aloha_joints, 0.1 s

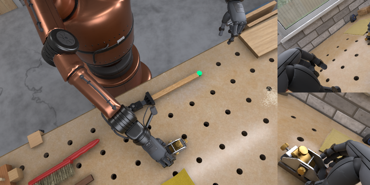R joints 6 87 26 36 -39 15 15, 761 -28 25, 16 41 -90, 98 0 17, 48, tips 13 9 105, 18 70 106, 3 69 105, -10 69 102. L joints 34 28 4 99 -112 -32 83, 545 328 184, 21 -38 -90, -95 14 -27, 26, tips 12 -13 104, 13 -66 105, 5 -37 62, -8 -34 56. Torso joints 199. Camera 868 -122 826, -41 13 -90, 47 88 -9
[0.592, 0.485, 0.073, 1.736, -1.956, -0.567, 1.442, 0.32, 0.012, -0.013, 0.104, 0.013, -0.066, 0.105, 0.005, -0.037, 0.062, -0.008, -0.034, 0.056, 0.112, 1.515, 0.459, 0.625, -0.672, 0.264, 0.265, 0.60, 0.013, 0.009, 0.105, 0.018, 0.070, 0.106, 0.003, 0.069, 0.105, -0.010, 0.069, 0.102, 0.199]

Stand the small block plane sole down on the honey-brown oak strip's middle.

[0.592, 0.485, 0.073, 1.736, -1.956, -0.567, 1.442, 0.32, 0.013, -0.013, 0.105, 0.013, -0.066, 0.105, 0.005, -0.036, 0.062, -0.008, -0.034, 0.056, 0.112, 1.515, 0.459, 0.625, -0.673, 0.264, 0.265, 0.51, 0.013, 0.013, 0.105, 0.018, 0.067, 0.106, 0.003, 0.064, 0.105, -0.010, 0.064, 0.102, 0.199]
